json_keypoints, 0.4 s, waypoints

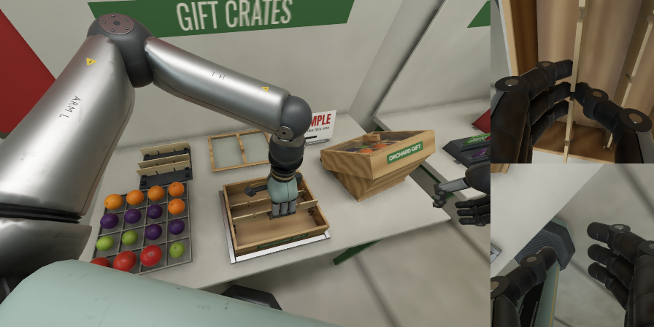R 426 -425 204, -1 0 -100, -26 -97 0, 30, tips 0 -24 144, 23 23 146, 0 23 146, -23 23 146. L 393 -27 100, -13 -5 -99, 89 43 -14, 0, tips 0 9 144, 23 -6 147, 0 -7 146, -23 -7 146. Base. Camera 130 13 608, 63 13 -77, 20 -98 0
{"right": {"points": [427.7, -424.9, 323.8, 432.6, -400.7, 203.8, 419.8, -448.6, 203.9], "thumb": [0.0, -24.4, 144.4], "index": [23.0, 22.8, 146.3], "middle": [0.0, 22.8, 146.3], "ring": [-23.0, 22.8, 146.3]}, "left": {"points": [408.1, -21.4, 219.2, 401.5, -22.6, 99.0, 383.6, -31.2, 101.7], "thumb": [0.0, 9.4, 144.4], "index": [23.0, -6.4, 146.8], "middle": [0.0, -6.9, 146.1], "ring": [-23.0, -7.2, 146.3]}, "base": [0.0, 0.0, 0.000]}

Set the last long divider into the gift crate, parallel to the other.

{"right": {"points": [427.8, -425.4, 323.5, 432.8, -401.2, 203.5, 419.8, -449.3, 203.6], "thumb": [0.0, -24.9, 144.5], "index": [23.0, 23.2, 146.4], "middle": [0.0, 23.2, 146.4], "ring": [-23.0, 23.2, 146.4]}, "left": {"points": [407.2, -20.1, 191.4, 401.0, -22.0, 71.1, 383.1, -30.6, 73.9], "thumb": [0.0, -4.3, 137.8], "index": [23.0, 3.6, 142.6], "middle": [0.0, 0.1, 143.2], "ring": [-23.0, -0.1, 143.4]}, "base": [0.0, 0.1, -0.001]}
